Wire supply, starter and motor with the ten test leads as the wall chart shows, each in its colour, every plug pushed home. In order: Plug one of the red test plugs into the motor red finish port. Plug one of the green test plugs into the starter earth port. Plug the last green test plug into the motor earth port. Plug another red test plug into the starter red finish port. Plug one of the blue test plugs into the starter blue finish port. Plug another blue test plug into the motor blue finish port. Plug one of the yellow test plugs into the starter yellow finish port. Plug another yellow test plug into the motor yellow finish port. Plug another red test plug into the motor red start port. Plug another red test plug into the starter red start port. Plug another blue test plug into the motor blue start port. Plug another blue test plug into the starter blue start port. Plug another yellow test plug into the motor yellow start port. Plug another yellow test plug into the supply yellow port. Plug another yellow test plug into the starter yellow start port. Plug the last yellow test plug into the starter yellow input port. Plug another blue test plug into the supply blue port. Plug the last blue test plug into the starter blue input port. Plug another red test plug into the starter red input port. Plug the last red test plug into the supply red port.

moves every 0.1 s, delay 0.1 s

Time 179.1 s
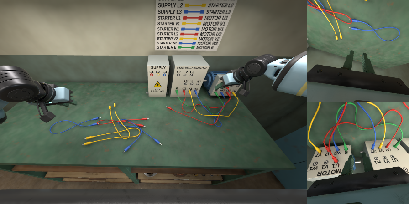C546 R593597370488587548403500475026e629536271 L406590332490587549402500479025e361553248 E500546

R443510489500483500500
R442510489500483500500e487500514
R442511489500483500500e485499515
R444509490500483501500e483502517
R445510489500483501500e482505517
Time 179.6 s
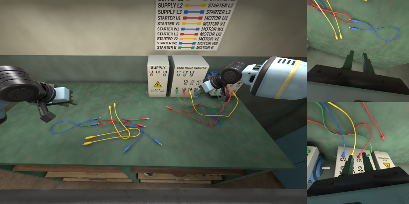C546 R562603364473587542416500446026e623537278 L406590332490587549402500479025e361553248 E500546

R447509490500484500500e480506518
R449510490500485500500e478505518
R457516491500487500500e479507516
R468518494500490501500
R482518496500494501500
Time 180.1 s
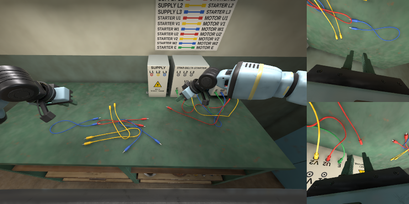C546 R534611358462587532435500424026e610542289 L406590332490587549402500479025e361553248 E500546

R494513499
R499506500
hold
hold
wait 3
R498506502500499499500
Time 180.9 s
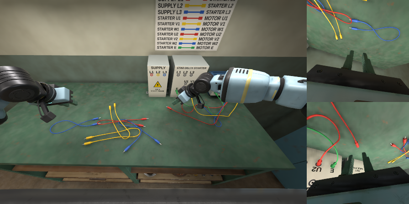C546 R532614358461586532437500423026e609544290 L406590332490587549402500479025e361553248 E500546

R496512504500498499500
R494518506500497500500
R492521507500497501500
R492523507500497500500
R492522507500497500500
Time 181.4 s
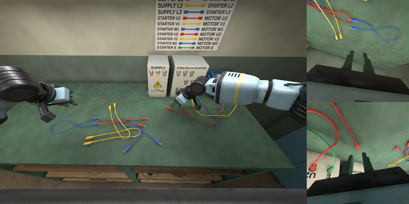C546 R529623361460587530440500420026e604551293 L406590332490587549402500479025e361553248 E500546

R494521505500498500500e489511505
R497521503
R499516502501499500500
R500510501501499500493
R500504500500500500500
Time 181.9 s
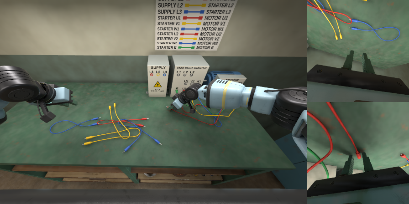C546 R527632362459587528443500418026e600555294 L406590332490587549402500479025e361553248 E500546

R500502500500500500481
hold
hold
hold
R499501498
R499495494
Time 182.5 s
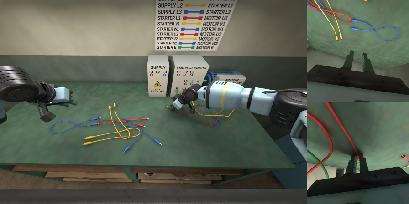C546 R527633363459586529443500418010e600556294 L406590332490587549402500479025e361553248 E500546

R500488489
R500476483
R500468476e518475492
R501463474499501500500e517471491
R503463476499504500500
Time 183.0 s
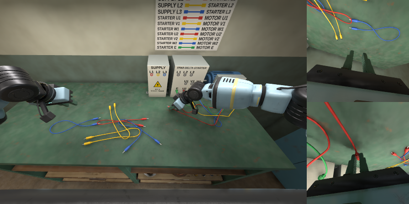C546 R527624355459586529443500418010e606549292 L406590332490587549402500479025e361553248 E500546

R512466489500513500500
R521470503499523500500
R526476516499528500500
R528482523500529499500
R529486525500530499500e496488501
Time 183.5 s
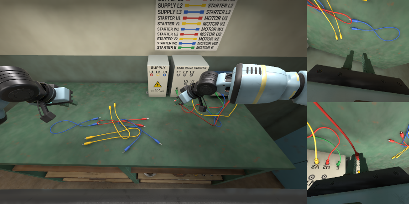C546 R535607353469587539421499439010e613537287 L406590332490587549402500479025e360553248 E500546

R528486526500531500500e493489503
R527488528500529500500e489492506
R525492531500526500500
R519500532499520500500
R511506531500512500500
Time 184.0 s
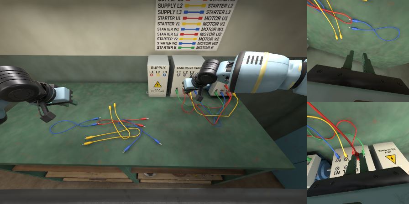C546 R550600368494587550401500488010e609533289 L406590332490587549402500479025e361553248 E500546

R505507523500506499500
R502506514
R500503506
R500501502
hold
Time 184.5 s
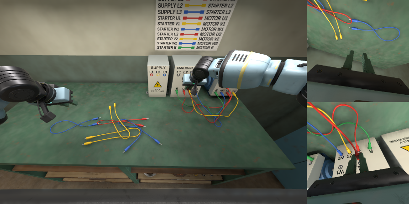C546 R553603378500587550400500500010e602536293 L406590332490587549402500479025e361553248 E500546

hold
hold
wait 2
R500500504
R499500508
R499500509
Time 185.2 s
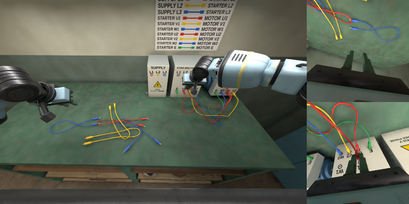C546 R553603380500587550400500500010e602536293 L406590332490587549402500479025e361553248 E500546

R499500508
R500501507
R501501507
R500500509
R500499511
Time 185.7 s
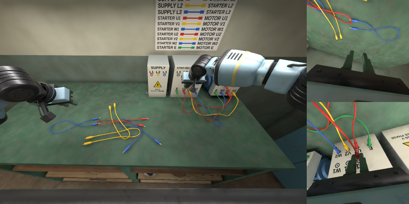C546 R553603384500587549400500500010e598538296 L406590332490587549402500479025e361553248 E500546

R499500512
R499500512e491499503
R500500510e495498501
hold
R499500502
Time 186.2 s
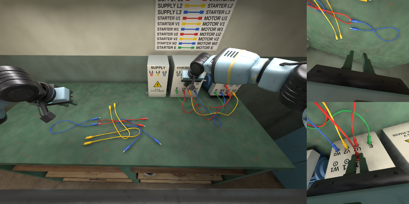C546 R553603387501587548400501500010e595538297 L406590332490587549402500479025e361553249 E500546

R499500499
R499500498
hold
hold
R499499499500499501514
R499499499500499501516
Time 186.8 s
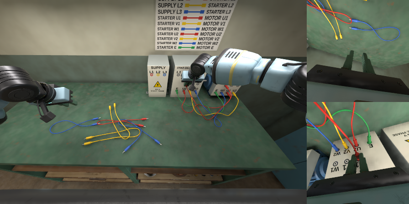C546 R553603386501587550400500500010e596538296 L406590332490587549402500479025e361553248 E500546

R499494494500500500500
R500489487
R500480477
R499475469500499500500
R493474463500494500500e524481483
